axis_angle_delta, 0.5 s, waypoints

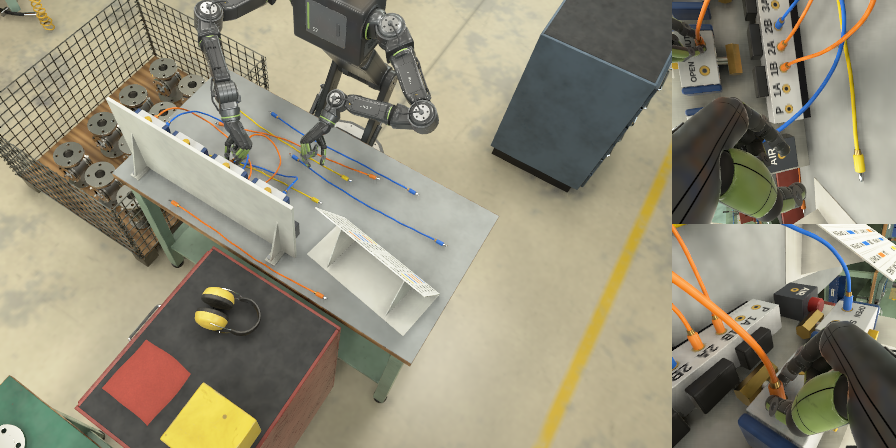R 659 2 1020, 70 -9 -70, -14 95 -27, 2, tips 16 35 124, 16 59 126, 7 45 62, -10 44 55, -22 42 50. L 462 197 936, 53 52 -67, -70 71 0, 18, tips 15 -24 125, 15 -70 125, 7 -43 74, -10 -40 66, -21 -39 59. Base. Camera 1391 815 2550, -42 -23 -88, -54 84 3

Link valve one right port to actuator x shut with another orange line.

right position: 0.4 0.0 0.0; rotation: -0.41 0.40 0.82 0.7; gripper: 0.9; thumb: 0.1 -0.5 0.0; index: 0.1 0.6 0.0; middle: 0.0 0.0 0.1; ring: 0.0 0.0 0.0; little: 0.0 0.0 0.0
left position: -0.4 3.3 -0.5; rotation: -0.01 0.02 1.00 4.8; gripper: 1.8; thumb: 0.1 0.0 0.0; index: 0.0 0.0 0.0; middle: 0.0 0.0 0.0; ring: 0.0 0.0 0.0; little: 0.1 0.0 -0.1
base: 0.0 0.0 0.0
